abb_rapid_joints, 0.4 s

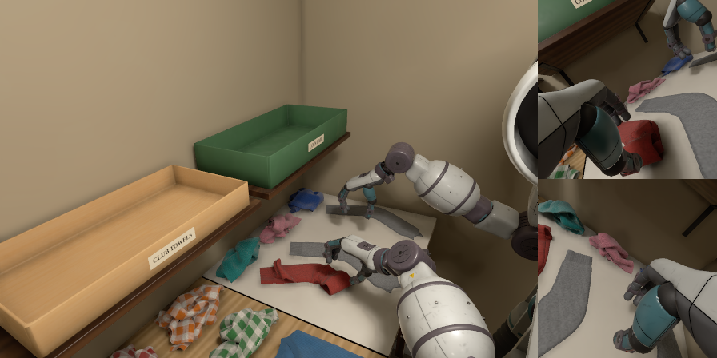R joints 3 13 -4 126 10 -82 7, 518 -206 887, 3 1 -100, 100 9 3, 60, tips 21 18 153, 30 98 155, 5 98 154. L joints -3 37 -42 131 -30 -51 56, 429 69 858, 44 -10 -89, -87 19 -46, 65, tips 21 -15 153, 30 -101 155, 6 -101 154. Torso joints 569. Base. Camera 81 824 1518, 57 -71 -41, -79 -61 -5
T_ROB_R: MoveAbsJ [2.8,13.0,-3.9,126.1,10.3,-81.9,6.7], vmax, fine, tool0;
T_ROB_R: g_MoveTo 59.7;
T_ROB_R: Set_thumb [20.8,18.1,153.3];
T_ROB_R: Set_index [29.8,98.1,154.7];
T_ROB_R: Set_middle [5.3,98.3,154.3];
T_ROB_L: MoveAbsJ [-3.5,37.1,-41.6,130.8,-29.6,-51.2,56.3], vmax, fine, tool0;
T_ROB_L: g_MoveTo 65.1;
T_ROB_L: Set_thumb [21.3,-15.3,152.9];
T_ROB_L: Set_index [30.0,-100.6,154.6];
T_ROB_L: Set_middle [5.7,-101.0,154.4];
Set_torso [568.9];
Set_base [0.0,0.0,0.0];

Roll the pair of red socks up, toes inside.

T_ROB_R: MoveAbsJ [2.8,13.0,-4.0,126.1,10.2,-82.0,6.7], vmax, fine, tool0;
T_ROB_R: g_MoveTo 59.5;
T_ROB_R: Set_thumb [20.9,18.0,153.3];
T_ROB_R: Set_index [29.6,98.5,154.7];
T_ROB_R: Set_middle [5.3,98.4,154.2];
T_ROB_L: MoveAbsJ [-2.7,39.0,-42.1,129.8,-27.7,-48.0,56.0], vmax, fine, tool0;
T_ROB_L: g_MoveTo 65.5;
T_ROB_L: Set_thumb [21.3,-15.1,152.9];
T_ROB_L: Set_index [30.0,-100.8,154.6];
T_ROB_L: Set_middle [5.7,-100.4,154.4];
